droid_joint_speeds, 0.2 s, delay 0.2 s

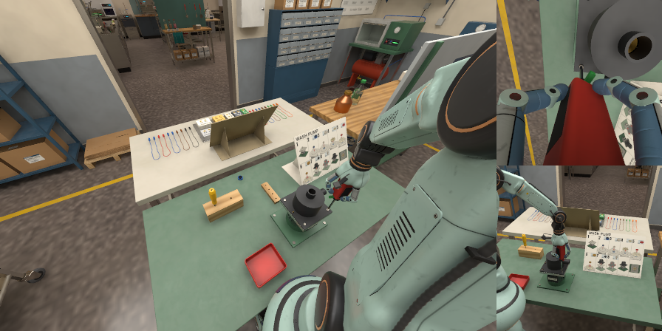R joints 42 6 125 3 45 -31, 271 -245 281, 0 -1 -100, 97 -23 0, 36, tips 0 -22 143, 25 12 145, -25 12 145. Torso joints 316. Base. Camera 44 186 790, 66 -22 -72, -31 -95 0

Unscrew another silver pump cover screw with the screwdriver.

[0.00, 0.00, 0.00, 0.00, 0.00, 0.00, 0.85, 0.000, 0.000, 0.000, 0.000, 0.000, 0.000, 0.000, 0.000, 0.000, 0.000, 0.000, 0.000, 0.00]
